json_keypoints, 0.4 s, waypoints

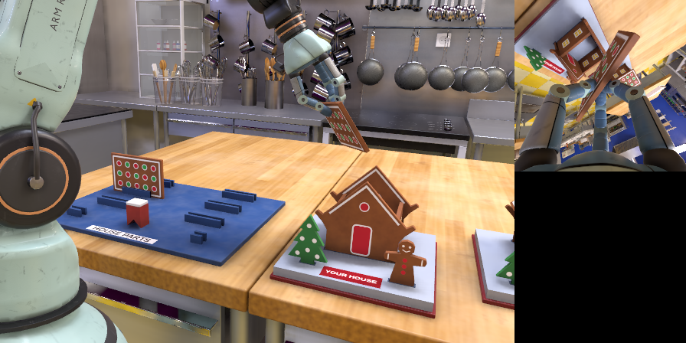R 447 -280 286, 13 -52 -84, 45 -73 52, 5, tips 0 -14 147, 7 5 145, -7 5 145. Base. Camera -362 -467 385, 88 37 -28, 40 -92 3
{"arm": {"points": [431.7, -217.9, 387.6, 441.6, -271.1, 279.8, 452.8, -289.3, 292.7], "thumb": [0.0, -14.4, 146.8], "index": [6.8, 4.6, 145.4], "middle": [-7.3, 5.0, 145.2]}, "base": [0.0, 0.0, 0.000]}

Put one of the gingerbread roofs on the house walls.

{"arm": {"points": [429.3, -269.8, 354.6, 434.5, -339.2, 256.3, 438.2, -354.1, 269.1], "thumb": [0.0, -4.3, 141.8], "index": [2.6, -3.2, 141.4], "middle": [-5.3, -2.0, 142.3]}, "base": [-0.2, 0.1, 0.000]}
